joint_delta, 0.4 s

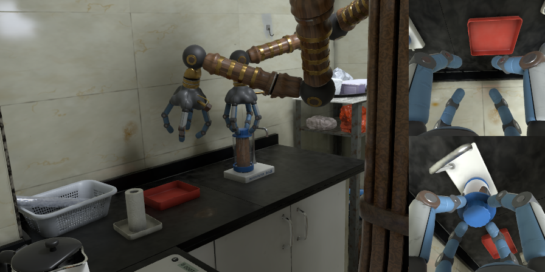R joints 24 73 -104 89 73 -76 -46, 672 -21 215, 0 0 -100, -42 91 0, 61, tips 0 -41 179, 41 0 179, 0 40 178, -41 0 179. L joints -64 40 91 120 -31 -97 -85, 632 277 259, 32 2 -95, -72 66 -23, 81, tips 0 50 178, 50 0 178, 0 -50 178, -50 0 178. Torso joints 562. Camera -609 978 551, 83 -52 -22, -54 -84 -6

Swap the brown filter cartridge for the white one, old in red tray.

R508462540500463460934500t500500500i500500500m500500500r500500500 L500500499500500500500501t500500500i500500500m500500500r500500500
